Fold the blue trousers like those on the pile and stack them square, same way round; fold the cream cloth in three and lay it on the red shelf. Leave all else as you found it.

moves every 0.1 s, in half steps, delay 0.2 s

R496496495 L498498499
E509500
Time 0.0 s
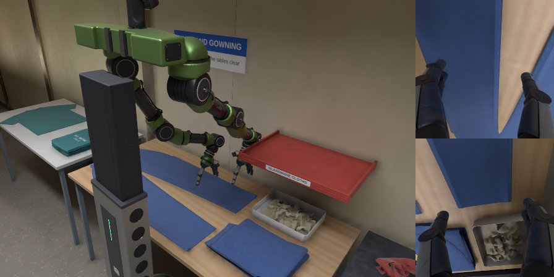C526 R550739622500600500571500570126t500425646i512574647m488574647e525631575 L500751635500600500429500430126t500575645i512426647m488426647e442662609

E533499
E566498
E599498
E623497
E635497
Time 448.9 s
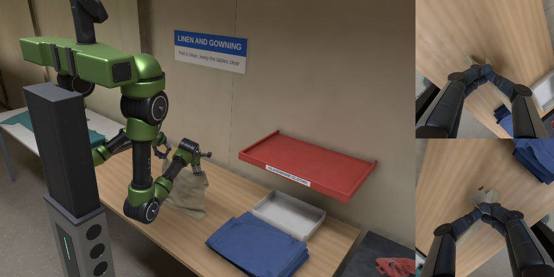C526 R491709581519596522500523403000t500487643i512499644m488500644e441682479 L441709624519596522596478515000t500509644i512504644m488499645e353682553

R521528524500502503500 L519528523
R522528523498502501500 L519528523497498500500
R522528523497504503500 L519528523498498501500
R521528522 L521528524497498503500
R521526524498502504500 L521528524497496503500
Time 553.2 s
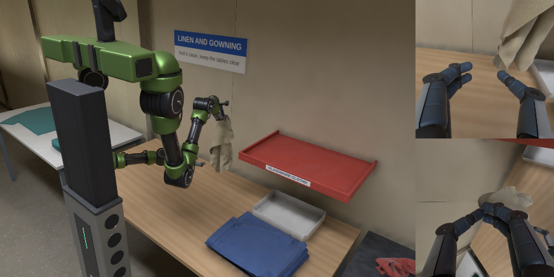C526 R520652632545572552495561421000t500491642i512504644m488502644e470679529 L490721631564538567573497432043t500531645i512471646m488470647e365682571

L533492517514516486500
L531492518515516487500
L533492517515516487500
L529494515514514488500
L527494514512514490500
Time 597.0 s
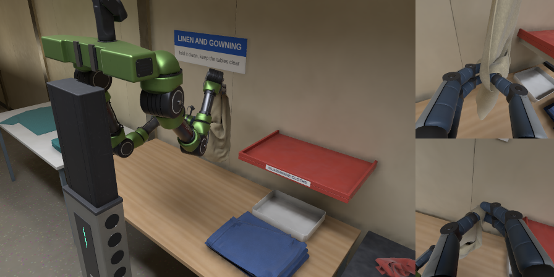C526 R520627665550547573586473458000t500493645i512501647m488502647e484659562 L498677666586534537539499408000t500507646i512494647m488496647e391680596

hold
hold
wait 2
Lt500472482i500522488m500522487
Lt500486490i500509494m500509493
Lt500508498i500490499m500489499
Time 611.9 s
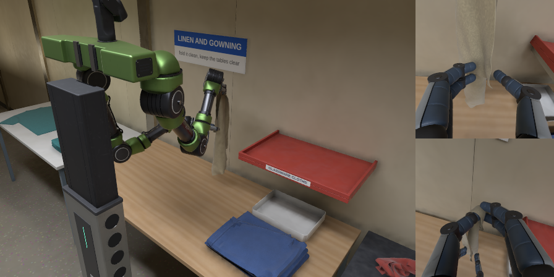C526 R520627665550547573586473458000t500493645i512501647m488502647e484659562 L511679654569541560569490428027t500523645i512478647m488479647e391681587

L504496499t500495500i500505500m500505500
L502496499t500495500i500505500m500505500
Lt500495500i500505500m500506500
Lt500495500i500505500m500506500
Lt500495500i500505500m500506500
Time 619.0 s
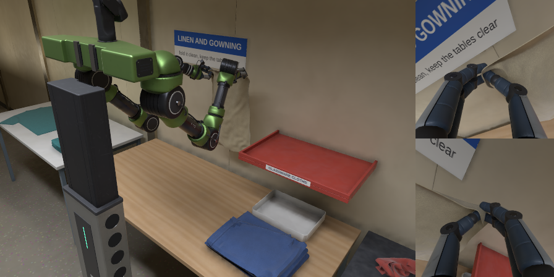C526 R547601658563516576566437459000t500493645i512500646m488502647e497651565 L504606693567514573553560440000t500505645i512497646m488497647e422655625

R516454507502500493500 L516442513508498501500
R516452507502500493500 L517442514507500502500
R516452510502500493500 L517442514507500502500
R516450510502502493500 L517440514508500501500
R516450510502502493500 L517442514508498501500
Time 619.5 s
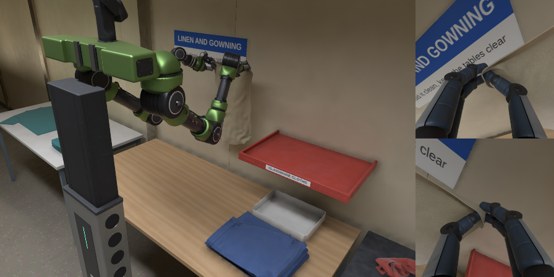C526 R551592660564512576563435458000t500493645i512500646m488502647e501644569 L507594696566511574552564444000t500505645i512497646m488497647e428647630

R516448510502502493500 L519442513508498501500
R518448511502500493500 L518442511508498501500
R515450511502500493500 L518446511508498501500
R513454510502500493500 L516450510
R509462508 L512460508506500500500
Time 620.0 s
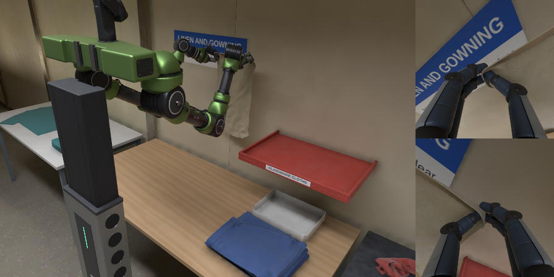C526 R555582663565508576559432457000t500493645i512500646m488502647e504637573 L512582700565507575553567448000t500505645i512497646m488497647e433638634

R508470506502500496500 L510468505504500502500
L504480502
R500490500
hold
hold
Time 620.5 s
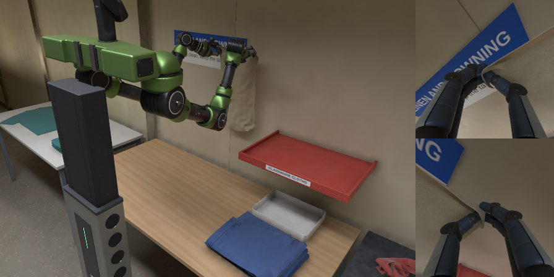C526 R558575665565505576557431456000t500493645i512500646m488502647e505632575 L514575702565506576552569450000t500505645i512497646m488497647e435632635

hold
hold
hold
hold
L496498495
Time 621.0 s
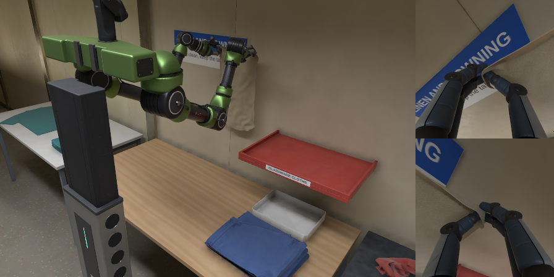C526 R557575665565505576557431456000t500493645i512500646m488502647e505632575 L514575702565506576552569450000t500505645i512497646m488497647e435632635

hold
hold
hold
hold
hold
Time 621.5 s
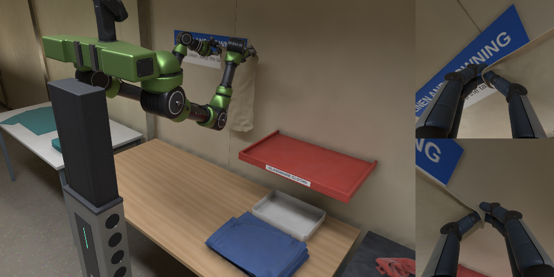C526 R557575665565505576557431456000t500493645i512500646m488502647e505632575 L514575702565506576552569450000t500505645i512497646m488497647e435632635

hold
hold
hold
hold
hold
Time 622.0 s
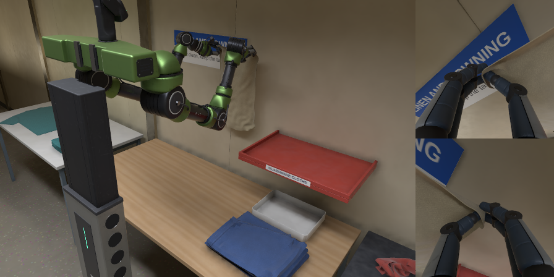C526 R557575665565505576557431456000t500493645i512500646m488502647e505632575 L514575702565506576552569450000t500505645i512497646m488497647e435632635

hold
hold
hold
hold
hold
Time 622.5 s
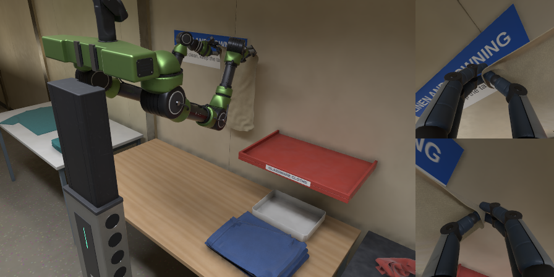C526 R557575665565505576557431456000t500493645i512500646m488502647e505632575 L514575702565506576552569450000t500505645i512497646m488497647e435632635

hold
hold
hold
hold
hold
hold
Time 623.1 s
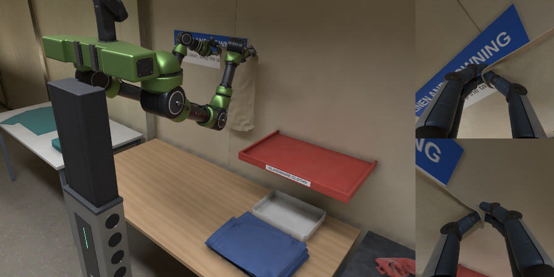C526 R557575665565505576557431456000t500493645i512500646m488502647e505632575 L514575702565506576552569450000t500505645i512497646m488497647e435632635

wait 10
R500492494 L500492497
R503486495 L503486495
R505478493 L505478493502500499500
R506472492 L508472491
R511466491 L511466491
R512462490502502499500 L511462491
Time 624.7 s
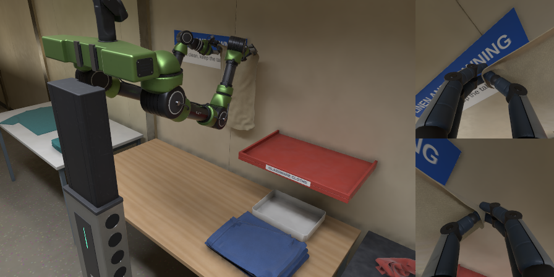C526 R558572664565505576557431456000t500493645i512500646m488502647e507630575 L515573701565505576552569450000t500505645i512497646m488497647e437631635

R512460490 L511458491502500499500
R512460490 L511458491
R512458490500500497500 L512458490
R512458490 L512458490
R512460490 L512460490502500499500
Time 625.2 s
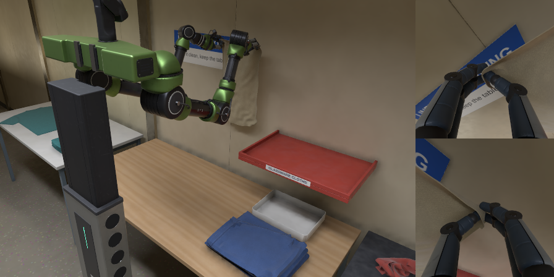C526 R561565663566504575556431455000t500493645i512500646m488502647e510624576 L518565700565504576553569451000t500505645i512497646m488497647e440624636

R509464489 L511462491
R506470492 L508470494
R505476493 L505476493
hold
R499492496502500499500
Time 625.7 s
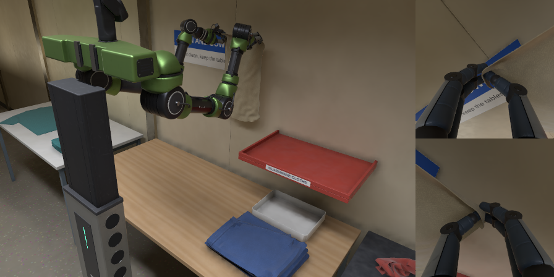C526 R564558661565504575556430455000t500493645i512499646m488502647e512619577 L521558698565504576553569451000t500505645i512497646m488497647e443618636

R497496497
hold
hold
hold
hold
hold
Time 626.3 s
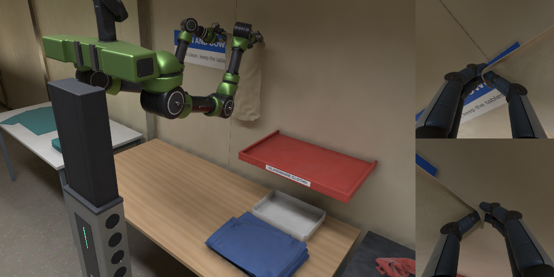C526 R564557661565503575556430455000t500493645i512499646m488502647e512618577 L521557698565503576553569451000t500505645i512497646m488497647e443618636

hold
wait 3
B500498500
B500492500
B499484500
B498475500
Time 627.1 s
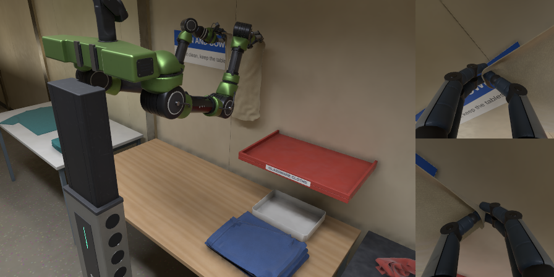C526 R564557661566503575556430455000t500493645i512499646m488502647e513618576 L521557698565503576553569451000t500505645i512497646m488497647e444618635

B498467500
B498459499
L507496489 B498452499
B497446499
B497442500
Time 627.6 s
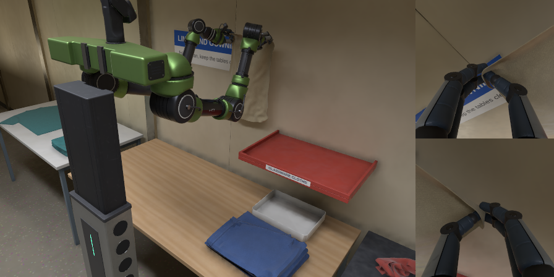C526 R579557647566503575556430455000t500493645i512499646m488502647e527618563 L535557684565503576553569451000t500505645i512497646m488497647e458618622

B497439500
B497437500
B497435499
B496435499
B496436499
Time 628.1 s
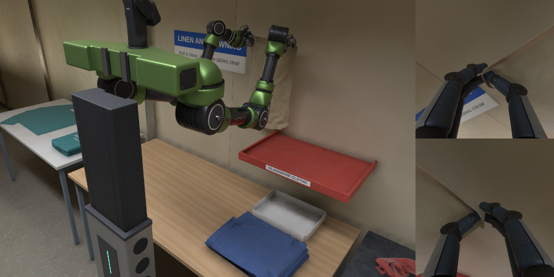C526 R603557624566503575556430455000t500493645i512499646m488502647e551618540 L559557662565503576553569451000t500505645i512497646m488497647e482618599

B497439499
B497443500
B497448500
B498453500
B498460499
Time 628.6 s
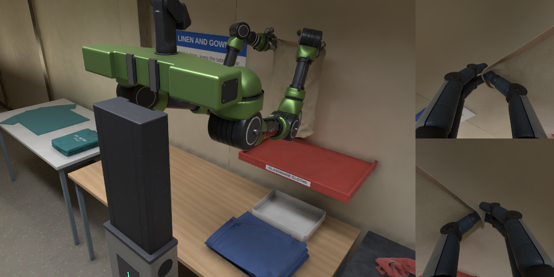C526 R627557601566503575556431454000t500493645i512499646m488502647e574618518 L584557638566503575553570451000t500505645i512497646m488497647e505618577

B498467499
B499475500
B499484500
B499493500
hold
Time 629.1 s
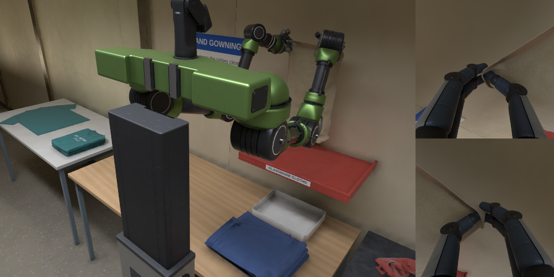C526 R639557589566503575556431454000t500493645i512499646m488502647e586618507 L596557627566503575553570451000t500505645i512497646m488497647e517618566

hold
hold
hold
hold
hold
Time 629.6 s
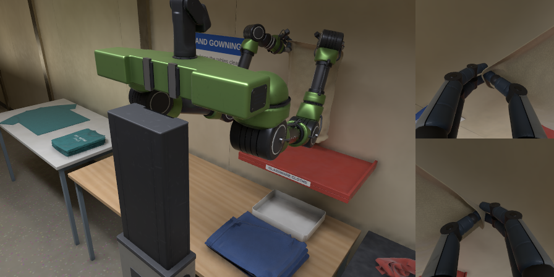C526 R637557591566503575555430455000t500493645i512499646m488502647e586618506 L594557628566503575553569451000t500505645i512497646m488497647e517618566

hold
hold
hold
hold
hold
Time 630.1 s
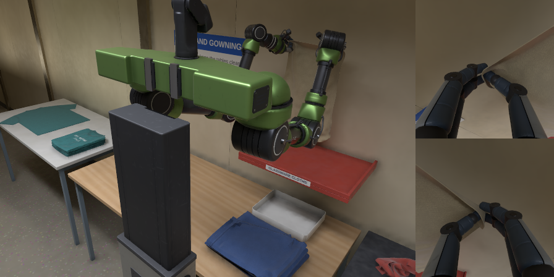C526 R638557590566503575555430454000t500493645i512499646m488502647e586618506 L595557627566503575553569451000t500505645i512497646m488497647e517618566

hold
hold
hold
hold
hold
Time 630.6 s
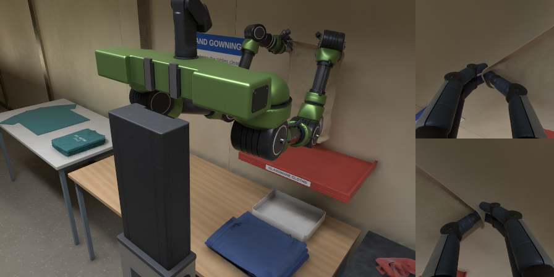C526 R638557590566503575555430454000t500493645i512499646m488502647e586618506 L595557627566503575553569451000t500505645i512497646m488497647e517618566

hold
hold
hold
hold
hold
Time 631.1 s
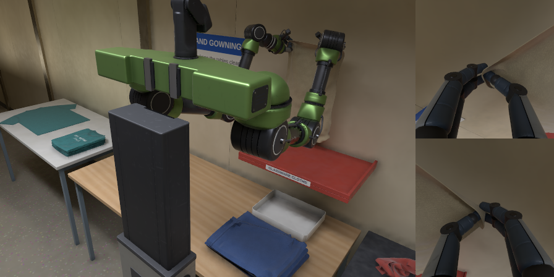C526 R638557590566503575555430454000t500493645i512499646m488502647e586618506 L595557628566503575553569451000t500505645i512497646m488497647e517618566

hold
hold
hold
hold
L497498497
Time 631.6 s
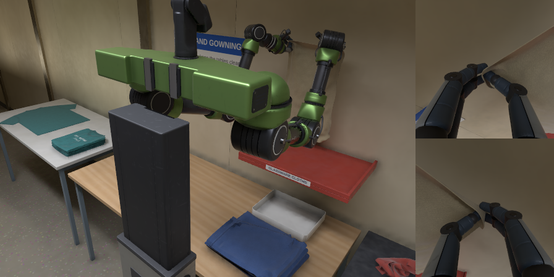C526 R638557590566503575555430454000t500493645i512499646m488502647e586618506 L595557628566503575553569451000t500505645i512497646m488497647e517618566

hold
hold
hold
hold
hold
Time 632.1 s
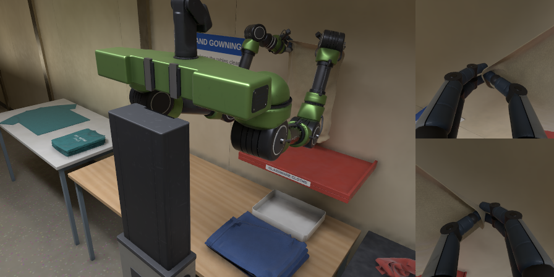C526 R638557590566503575555430454000t500493645i512499646m488502647e586618506 L595557627566503575553569451000t500505645i512497646m488497647e517618566

hold
hold
hold
hold
hold
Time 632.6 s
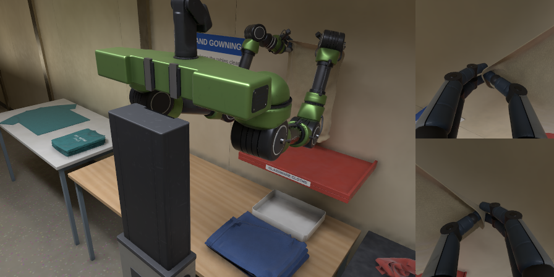C526 R638557590566503575555430454000t500493645i512499646m488502647e586618506 L595557627566503575553569451000t500505645i512497646m488497647e517618566

hold
hold
hold
hold
hold
hold
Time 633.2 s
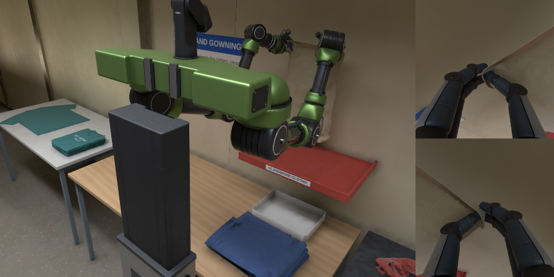C526 R638557590566503575555430454000t500493645i512499646m488502647e586618506 L595557627566503575553569451000t500505645i512497646m488497647e517618566

hold
hold
hold
hold
hold
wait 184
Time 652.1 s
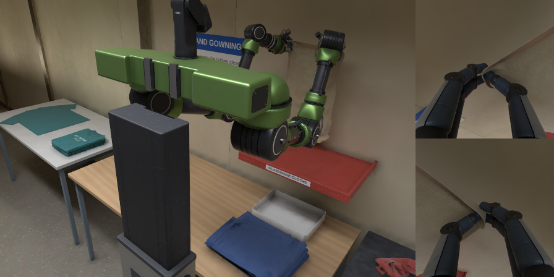C526 R638557590566503575555430454000t500493645i512500646m488501647e586618506 L595557627566503575553569451000t500505645i512497646m488497647e517618566

hold
hold
hold
hold
hold
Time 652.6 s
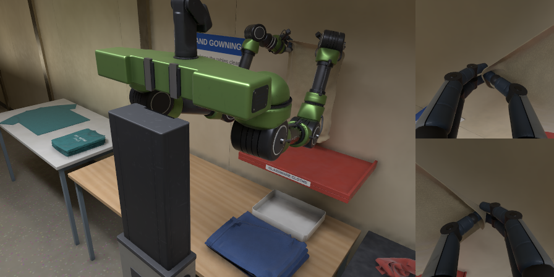C526 R638557590566503575555430454000t500493645i512500646m488501647e586618506 L595557627566503575553569451000t500505645i512497646m488497647e517618566

hold
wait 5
R503498497 L503498497
R507498496 L509500498
R516500497501500502500 L517500498499500498500
R523502496 L524502498
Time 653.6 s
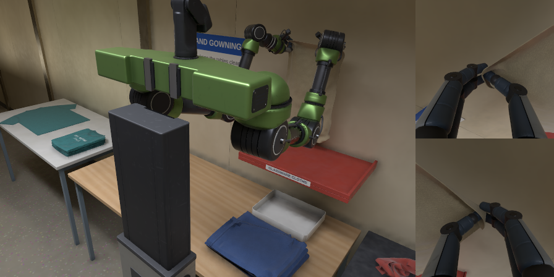C526 R638557590566503575555430454000t500493645i512500646m488501647e586618506 L595557628566503575553569451000t500505645i512497646m488497647e517618565

R529504496503502503500 L530504498497502497500
R533504495 L534506497
R533508495503502503500 L534508497497502497500
R533510493504500502500 L534510494497502497500
R531516490 L530516492
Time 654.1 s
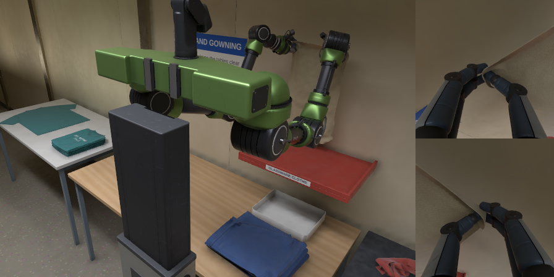C526 R644558590566504575556432453000t500493645i512500646m488501647e589617504 L602558628566504575553568449000t500505645i512497646m488498647e519616564

R526520488 L528520489
R519526489 L521526487
R514530488 L514530488502500499500
R501532486 L501532486
R491530484502502499500 L488532484503500497500
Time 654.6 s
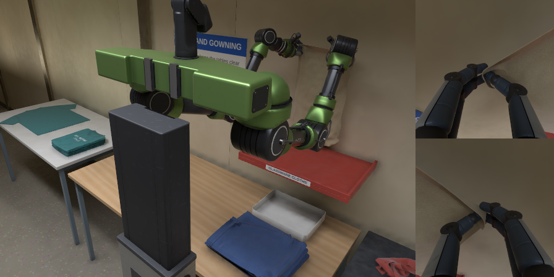C526 R650562588566503575557433452000t500493645i512500646m488501647e591621501 L608562626567504574554567448000t500505645i512497646m488498647e520618561

R482528482 L480528480
R476528478 L478528477
R475526477502500499500 L478526477502500499500
R476526476 L476526476
R479524476 L478524474502500499500
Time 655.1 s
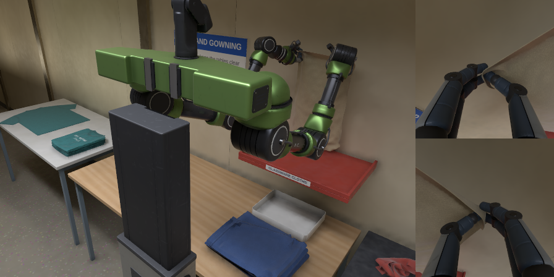C526 R649569585567502574556433451000t500493645i512500646m488501647e589629498 L606569623567502574555567449000t500505645i512497646m488498647e518626559

R478522474502500499500 L478524474
R477522473 L477522473
R477522473502500499500 L477522473
R475520474 L474520473502500499500
R474520473502500499500 L475520474
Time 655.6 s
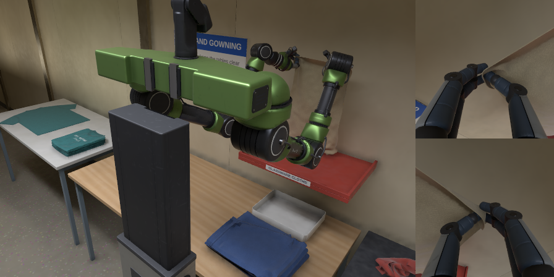C526 R645574580567501574556433451000t500493645i512500646m488501647e587636495 L602574618567501574555567450000t500505645i512497646m488498647e516634556

R474520473 L475520474
R475520471 L477520473
R477520473 L475520471502500499500
R477520473502500499500 L475520471
R474518473 L474520473
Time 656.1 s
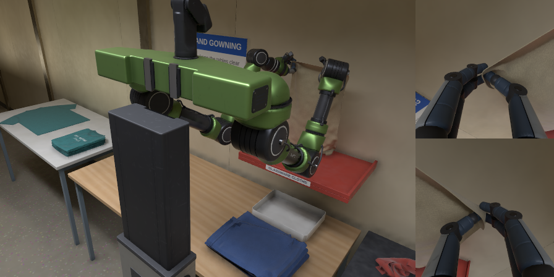C526 R640579574567500574555433450000t500493645i512500646m488501647e584643492 L598579612567500574555567450000t500505645i512497646m488498647e513641552

R474520473 L474518473
R474518473 L474520473
R477520473 L474518473
R477518473 L477520473502500499500
R477520473502500499500 L477520473
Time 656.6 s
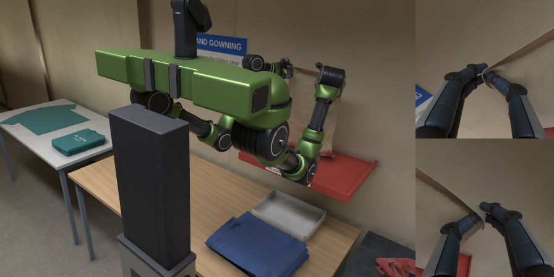C526 R635583569567499574555433450000t500493645i512500646m488501647e581649489 L593583607567500574555567450000t500505645i512497646m488498647e510647549

R474520473 L477520473
R474520473 L474520473
R474520473 L474520473
R477520473502500499500 L474520473502500499500
R477520473 L475520474
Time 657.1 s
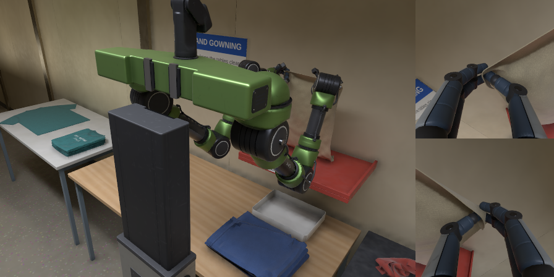C526 R631588564567499574555433450000t500493645i512500646m488501647e577655485 L588588602567499574556567451000t500505645i512497646m488498647e506653545

R477520473 L477520473
R475522474502500499500 L477520473502500499500
R474520473 L477522473
R474520473502500499500 L477522473502500499500
R475520471502500499500 L474520473
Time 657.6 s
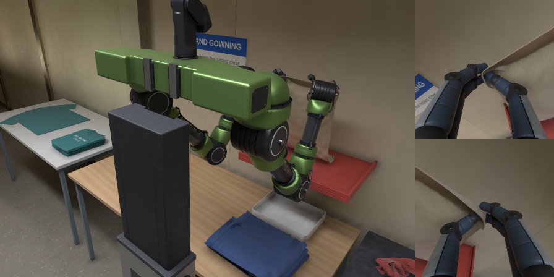C526 R626592558567498574554433449000t500493645i512500646m488501647e573661480 L584592596567498574556567451000t500505645i512497646m488498647e502659541

R477520473 L474520473502500499500
R477520473502500499500 L475522474502500499500
R475520474 L477520473
R475522474502500499500 L477522473502500499500
R475522474503500497500 L477520473503500497500
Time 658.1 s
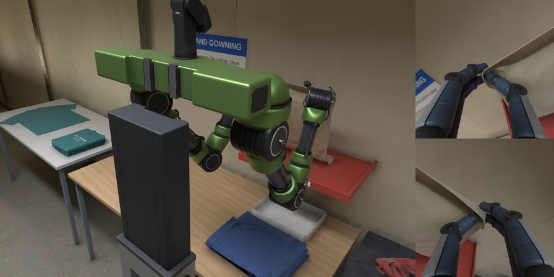C526 R621597553567496574554433449000t500493645i512500646m488501647e569666475 L579597591567497574557567452000t500505645i512497646m488498647e497664536

R477522473 L477520473
R477520473 L474520473
R475520471502500499500 L474520473502500499500
R475520471 L475522474
R477520473502500499500 L477522473
